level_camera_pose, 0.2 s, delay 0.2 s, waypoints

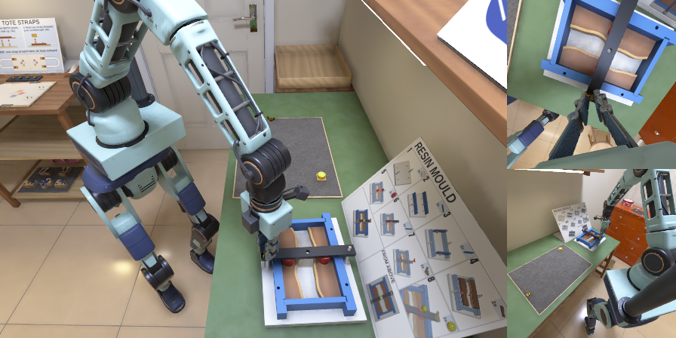R 6 601 341, 0 100 -1, 62 -1 -79, 14. Base. Camera 709, -3 70 72, 100 4 0
R502650335500600499562499421014 B500500500

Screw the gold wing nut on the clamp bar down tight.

R502650335501600499561499421033
